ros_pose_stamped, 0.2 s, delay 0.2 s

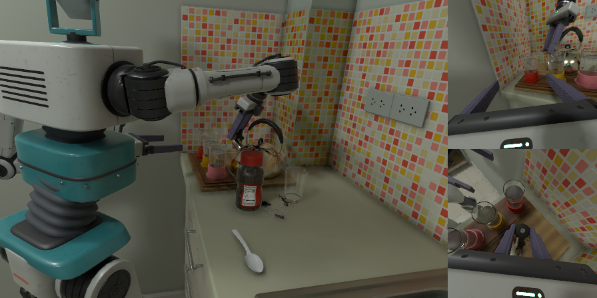R 580 -172 133, 5 45 -89, 99 -11 0, 37. L 436 26 99, 92 -36 -13, -36 -93 -1, 128. Base. Camera -403 -654 437, 84 45 -32, 48 -87 5
right_pose: {position: {x: 0.5805, y: -0.1719, z: 0.1329}, orientation: {x: -0.724, y: -0.650, z: -0.171, w: 0.155}}
right_gripper: {position: 0.0370}
left_pose: {position: {x: 0.4359, y: 0.0263, z: 0.0986}, orientation: {x: 0.737, y: -0.141, z: 0.650, w: 0.121}}
left_gripper: {position: 0.1280}
base: {forward: 0.0000, left: 0.0000, turn_left: 0.000}

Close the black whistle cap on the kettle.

right_pose: {position: {x: 0.5804, y: -0.1719, z: 0.1329}, orientation: {x: -0.724, y: -0.650, z: -0.171, w: 0.156}}
right_gripper: {position: 0.0270}
left_pose: {position: {x: 0.4360, y: 0.0263, z: 0.0988}, orientation: {x: 0.737, y: -0.141, z: 0.650, w: 0.121}}
base: {forward: -0.0002, left: -0.0001, turn_left: 0.000}
